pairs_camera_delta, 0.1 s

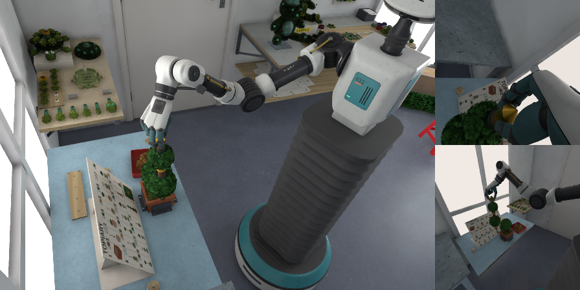R -175 -11 955, -13 72 68, -28 63 -72, 17, tips 15 29 124, 24 60 126, 6 62 125, -10 43 56, -22 42 51. Base. Camera 1197, 11 -69 -71

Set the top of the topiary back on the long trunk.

position x=-7 y=-54 z=-6 rotation rx=+0.4 ry=-2.7 rz=-2.9 grip=-14 thumb thumb_x=+3 thumb_y=+24 thumb_z=-9 index index_x=-3 index_y=-14 index_z=-5 middle middle_x=+0 middle_y=-11 middle_z=-5 ring ring_x=+0 ring_y=+0 ring_z=+0 little little_x=+0 little_y=+0 little_z=+0 | base forward=+0 left=+0 turn_left=+0.0
